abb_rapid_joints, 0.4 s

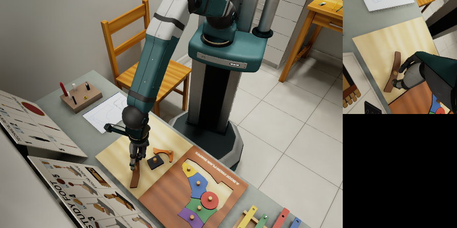R joints 11 54 87 40 168, 633 -115 59, 60 1 -80, -80 -1 -60, 7, tips 15 30 124, 18 61 108, 6 43 74. Torso joints 629. Base. Camera 975 164 814, -61 -25 -75, -38 93 0
MoveAbsJ [10.5,53.5,86.8,40.1,168.4], vmax, fine, tool0;
g_MoveTo 7.1;
Set_thumb [14.7,29.9,124.1];
Set_index [18.5,60.7,107.8];
Set_middle [6.2,43.3,74.4];
Set_torso [628.7];
Set_base [0.0,0.0,0.0];

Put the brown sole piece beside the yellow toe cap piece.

MoveAbsJ [10.7,53.6,86.9,39.4,168.7], vmax, fine, tool0;
g_MoveTo 6.3;
Set_thumb [14.7,30.9,124.1];
Set_index [18.4,61.2,107.7];
Set_middle [6.2,43.5,74.9];
